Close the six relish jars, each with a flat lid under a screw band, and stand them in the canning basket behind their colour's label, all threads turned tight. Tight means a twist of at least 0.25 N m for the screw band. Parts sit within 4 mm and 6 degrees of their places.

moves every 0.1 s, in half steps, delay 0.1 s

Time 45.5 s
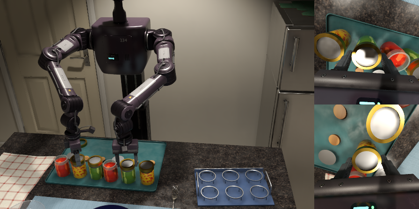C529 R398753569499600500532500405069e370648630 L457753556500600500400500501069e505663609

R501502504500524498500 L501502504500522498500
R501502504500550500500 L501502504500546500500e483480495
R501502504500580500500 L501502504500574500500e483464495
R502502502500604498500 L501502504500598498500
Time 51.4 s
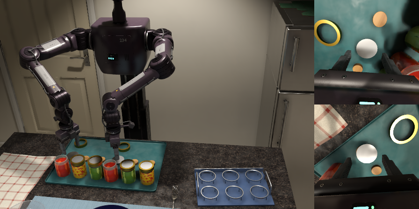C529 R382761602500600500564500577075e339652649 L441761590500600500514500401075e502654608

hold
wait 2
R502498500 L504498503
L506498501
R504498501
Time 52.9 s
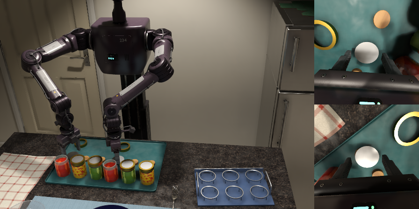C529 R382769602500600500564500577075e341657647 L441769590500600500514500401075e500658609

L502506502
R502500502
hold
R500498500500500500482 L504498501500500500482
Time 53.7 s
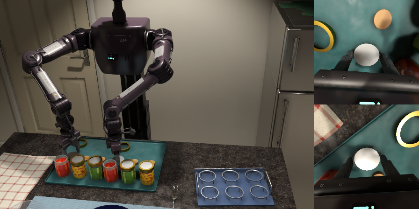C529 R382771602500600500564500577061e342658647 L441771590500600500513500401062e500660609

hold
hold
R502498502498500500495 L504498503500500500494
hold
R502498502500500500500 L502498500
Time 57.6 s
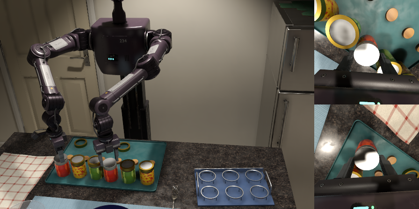C529 R377751573500600500452500588061e356645636 L436751560500600500591500542061e485656611

L503500505
hold
hold
hold
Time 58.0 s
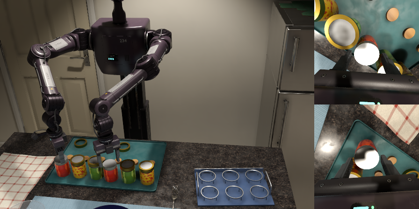C529 R377751573500600500452500588072e356645636 L436752560500600500591500542072e485656611

hold
hold
R506484522500484500500 L505472515500494500500
R509470545500464500500e470482518 L510452533500486500500
R514476574500444502500e455482530 L517466569500478500500
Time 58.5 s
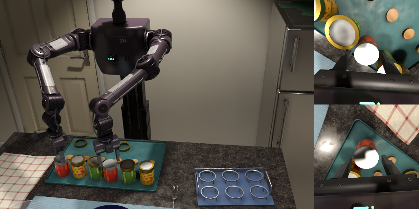C529 R378750575500600500445500583072e352643639 L436748561500600500589500545072e490652609

R518496602500428502510e454476536 L520492604500474500510
R521510618500416500500e451490539 L523512621500470500500e572500496
R521518620500410500500e453504540 L524526627500466500500e553506498
R520532622502406500500e458528538 L523542629500466500500e544528505
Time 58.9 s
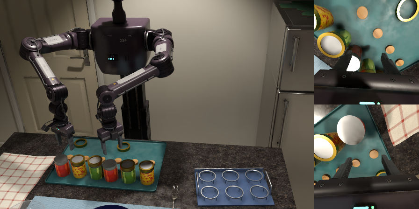C529 R381749598500600499408500540072e341640649 L440747584500600499578500563072e506652608

R519542618502406500500e459546541 L520550624502466500500e533544507
R518548606500406498500e467552534 L518552612502464500500e521544506
R517548591500406500500e480538520 L519550598500466500500
R515538570500424500500e489526512 L516540575500472500500
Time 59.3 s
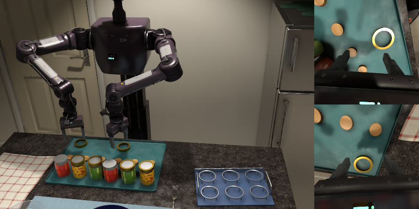C529 R385759622500600500405500469082e333649656 L444758609500600499558500581082e513661610

R511524547502450500500e494526509 L510528551502482500500
R507512526500474500500e494520509 L507514526502490500500
L504506511
L502500502
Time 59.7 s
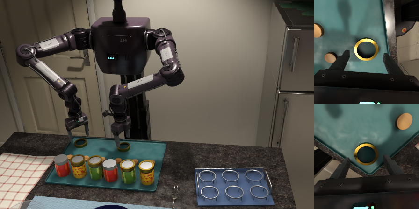C529 R387764631500600499420500440082e332653658 L446764619500600500547500588082e513665610

hold
hold
hold
hold
R502500500 L500498498
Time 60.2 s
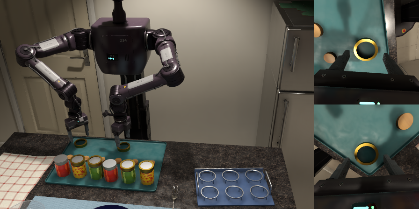C529 R387764631500600500420500440082e331653658 L446764619500600500548500588082e513665610

hold
L502500500
R502498500
hold
R502504502 L502504502
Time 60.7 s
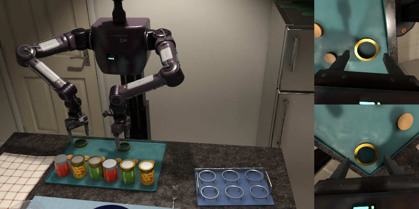C529 R387764630500600500420500440082e332653658 L446764618500600500548500588082e513665610

R502520502 L502520502
R502532502 L502532502
R503534505 L502534502
R504528503500498500500 L502530502
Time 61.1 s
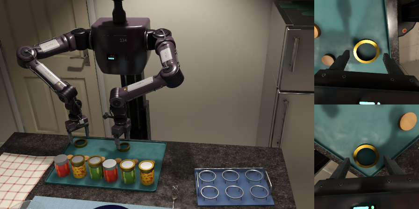C529 R387769630500600500420500440082e333656657 L446769618500600500548500588082e512668611

R502520502 L502522500
R502512500 L502512502
hold
R502500502 L504500503
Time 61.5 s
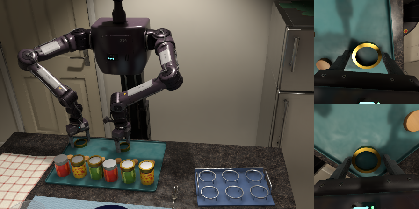C529 R387773630500600500421500439082e334658656 L446773618500600500548500588082e511670611

R502498502500500500478 L502500502500500500478
hold
hold
hold
hold
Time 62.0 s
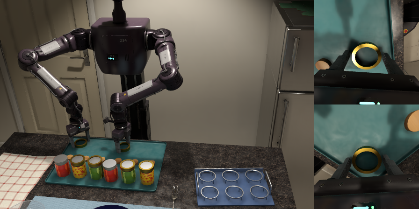C529 R387773631500600500421500439071e334658656 L446773618500600500548500588082e511670612

hold
hold
hold
R500478492500494502500 L502478492498494502500
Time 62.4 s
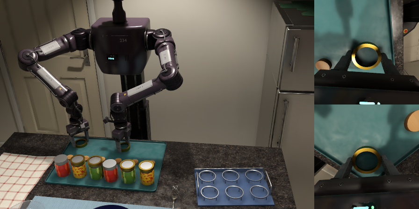C529 R387773631500600500421500439069e334658656 L446773618500600500548500588069e511670612

R496456477500486502500 L499456475498486502500
R494442448501472504500 L494444446499474504500
R491438423500460508500 L489442422498462508500
R490440406500454510500 L488444406496456507500e507472495
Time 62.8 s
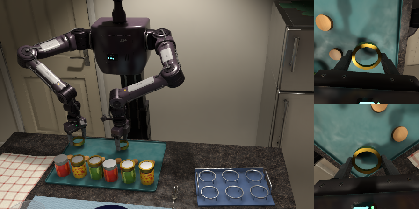C529 R385764622498600500431498427069e334653655 L444764610498600499534502594069e514667611

R489444400502454509500 L489448402498456508500e499474496
R487446402502454509500 L485450403498456510500e493476495
R485446403502454509500 L485452403498456510500
R484446405502454509500 L485454401498456510500
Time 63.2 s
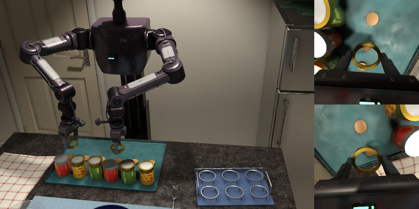C529 R382750597491600499465496406069e345643644 L441752585491600496496504600069e514660610

R487450404504452509500e568466456 L487458402500454508500
R487466412504452511500 L489468412500456508500
R491480421504456509500 L490474427500458510500
R492494447503468507500 L494482450500468508500
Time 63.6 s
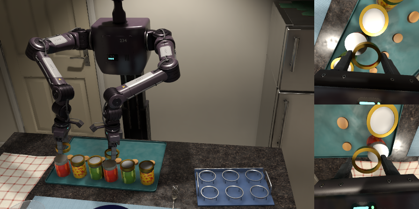C529 R379743579485599499496498400069e355638638 L438745567487599493467502594069e509659609

R496498469501478504500 L496488471501480506500
R496500489 L498494489
hold
hold
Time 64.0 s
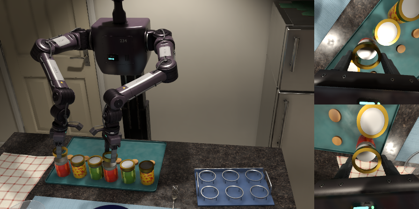C529 R378743572483599498510500400069e363638634 L437743560484598492455500589069e507659609

R501500504500500500500
R502502502 L502502502
R502514502 L500514502
R503528505 L500528502
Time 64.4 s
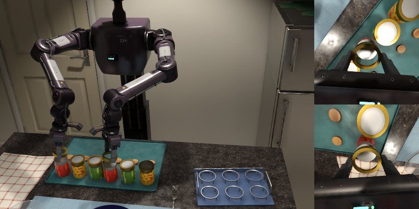C529 R378744572483599498510500400069e363638634 L437744560484598492455500589069e507659609

R501532504 L502530502
R499524504 L502524502
R499516504 L499516504
R497508504 L497508504
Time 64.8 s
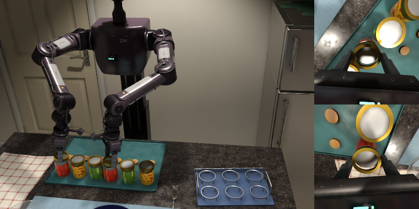C529 R378750573483599498510500400069e364643633 L437750560484598492455500589069e505662609

R495502503 L496502501
R493498503500500498500 L494500499500498498500
R495500503501500486500 L496502499507498487500
R498504502503500474500 L500504502511500476500
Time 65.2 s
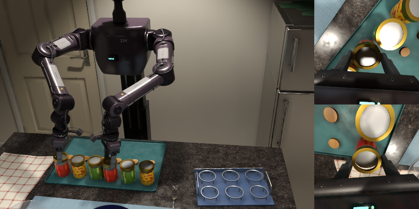C529 R378751573487599498510500400069e362643634 L436751560488599495454499589069e499662609

R497510504503500476500 L499506504511500478500
R499512504501500484500 L501508504505500487500e428496514
L505504505501500494500e462496509
L505502503e479502504
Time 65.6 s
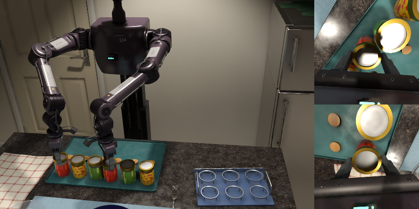C529 R377752573500600500510500400069e358644635 L436752560500600500454500589069e485661612

hold
hold
R499496504497500505500
R499482504498500512500
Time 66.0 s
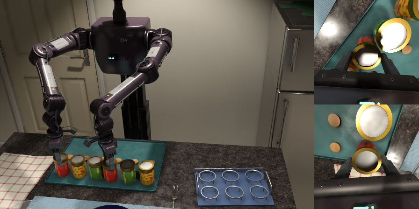C529 R377751573498600500510500400069e358644635 L436753560500600500454500589069e484661612

R502464502498500518500
R506456501498500522500
R509466504498500518500
R507480504500500510500 L504502503
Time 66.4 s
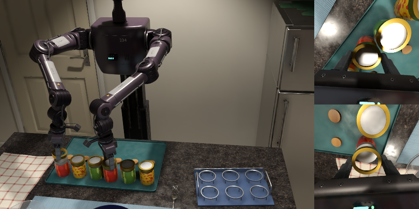C529 R378745573486599498510500400069e361640634 L436753560500600500454500589069e484661612

R504490503
R500496502500500502500
hold
hold
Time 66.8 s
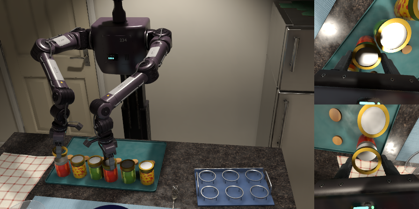C529 R378743573483598498510500400069e363638634 L436753560500600500454500589069e484661612

R506516501501500494500
R508532502500500490500
R504534503500500492500
R502526502
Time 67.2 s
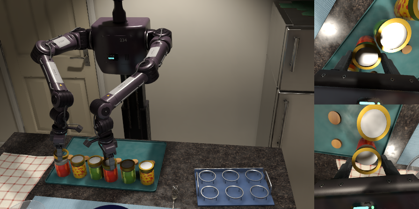C529 R379749573488599499510500400069e362642634 L436753560500600500454500589069e484661612

R500516502
R498508502
R496502501
R494500501500502498500
